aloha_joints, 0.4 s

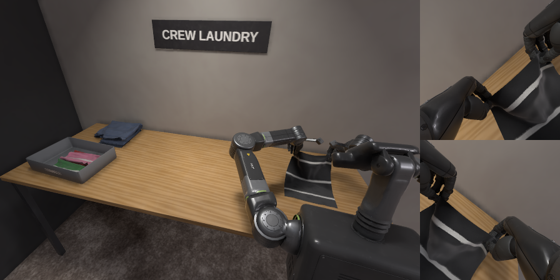R joints 116 29 -95 84 -112 60 -125, 678 -85 131, 14 9 -99, 98 15 15, 0, tips 15 48 120, 19 58 125, 4 55 124, -13 51 122, -28 54 109. L joints 120 29 -102 84 72 -56 56, 678 84 131, 13 -9 -99, -98 15 -15, 0, tips 10 -52 119, 19 -55 125, 3 -59 128, -12 -49 122, -28 -51 109. Torso joints 153. Base. Camera -339 292 733, 83 25 -50, 30 -95 2
[2.097, 0.501, -1.776, 1.463, 1.261, -0.975, 0.982, 0.00, 0.010, -0.052, 0.119, 0.019, -0.055, 0.125, 0.003, -0.059, 0.128, -0.012, -0.049, 0.122, -0.028, -0.051, 0.109, 2.016, 0.515, -1.653, 1.468, -1.953, 1.046, -2.185, 0.00, 0.015, 0.048, 0.120, 0.019, 0.058, 0.125, 0.004, 0.055, 0.124, -0.013, 0.051, 0.122, -0.028, 0.054, 0.109, 0.153, 0.000, 0.000, 0.000]

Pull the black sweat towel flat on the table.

[1.980, 0.385, -1.781, 1.185, 1.338, -0.904, 0.804, 0.00, 0.019, -0.071, 0.108, 0.020, -0.037, 0.117, 0.005, -0.045, 0.121, -0.012, -0.049, 0.122, -0.028, -0.051, 0.109, 1.917, 0.399, -1.666, 1.192, -1.886, 0.960, -2.350, 0.00, 0.019, 0.070, 0.108, 0.020, 0.038, 0.117, 0.005, 0.049, 0.121, -0.013, 0.051, 0.122, -0.028, 0.054, 0.109, 0.154, 0.000, 0.000, 0.000]
